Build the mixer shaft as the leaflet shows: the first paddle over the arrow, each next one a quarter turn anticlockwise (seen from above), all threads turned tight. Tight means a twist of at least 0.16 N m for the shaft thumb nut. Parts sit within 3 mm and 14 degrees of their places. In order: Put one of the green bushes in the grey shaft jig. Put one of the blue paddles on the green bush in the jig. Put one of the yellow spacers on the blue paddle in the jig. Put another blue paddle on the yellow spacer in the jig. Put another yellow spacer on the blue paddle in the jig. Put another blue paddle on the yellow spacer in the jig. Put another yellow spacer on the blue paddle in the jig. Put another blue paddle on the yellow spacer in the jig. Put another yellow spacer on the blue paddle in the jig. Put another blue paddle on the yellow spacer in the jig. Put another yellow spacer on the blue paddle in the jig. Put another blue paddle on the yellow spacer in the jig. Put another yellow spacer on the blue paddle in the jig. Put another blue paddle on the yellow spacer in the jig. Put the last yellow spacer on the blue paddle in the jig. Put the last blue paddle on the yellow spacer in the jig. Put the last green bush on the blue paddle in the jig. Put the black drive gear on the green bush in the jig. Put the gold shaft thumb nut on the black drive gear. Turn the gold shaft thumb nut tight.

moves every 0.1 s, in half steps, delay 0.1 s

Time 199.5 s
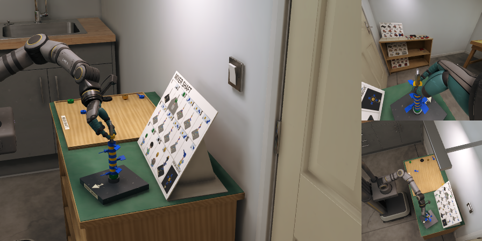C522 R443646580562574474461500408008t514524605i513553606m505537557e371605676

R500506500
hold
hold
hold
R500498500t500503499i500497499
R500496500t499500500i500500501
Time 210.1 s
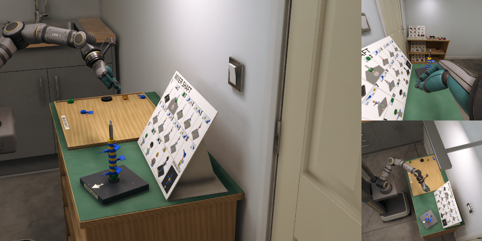C522 R442630641567574493490500401000t513536604i514545606m506537557e342600707

R492494349498510500500t500503499
R492494349498510500500
R492494351498510500500
R492494351500510500500
R492496363500508500500
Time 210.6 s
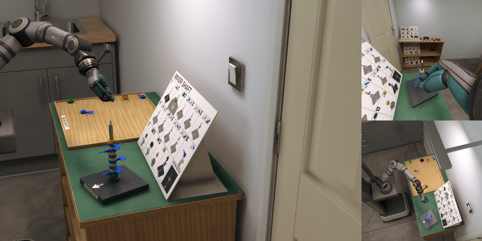C522 R440629611566574488482500402000t513536604i514545606m506537557e353594693

R493496384500508500500i500497499
R494496416
R497498453
hold
Rt500503498i501497499
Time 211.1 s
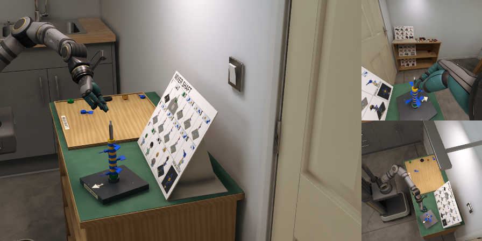C522 R439628589565575485477500403000t513536604i514545606m506537557e359591680

hold
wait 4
R500500502
hold
hold
hold
